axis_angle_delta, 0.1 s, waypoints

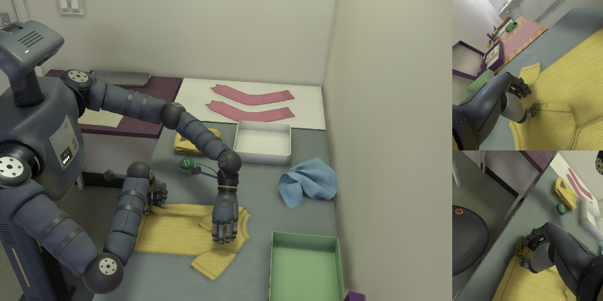R 331 34 25, 1 -15 -99, 1 99 -15, 28, tips 15 25 124, 21 68 125, 4 68 125, -12 68 122, -28 71 109. L 573 -52 25, -1 -8 -100, 1 100 -8, 30, tips 15 -24 124, 21 -70 125, 4 -70 125, -13 -70 121, -28 -72 109. Base. Camera 686 -963 1042, -8 79 -60, 99 11 1

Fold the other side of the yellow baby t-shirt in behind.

right position: 0.0 -1.5 0.0; rotation: 1.00 0.06 0.03 2.4; gripper: 2.8; thumb: 0.0 0.0 0.0; index: 0.0 0.1 0.0; middle: 0.0 0.0 -0.1; ring: 0.0 0.0 -0.1; little: -0.1 -0.1 0.0
left position: 0.0 -1.6 0.1; rotation: 0.89 -0.46 0.04 0.6; gripper: 3.1; thumb: 0.0 0.0 0.0; index: 0.0 0.0 0.0; ring: 0.0 0.1 0.0; little: 0.1 0.0 0.0
base: 0.0 0.0 0.0
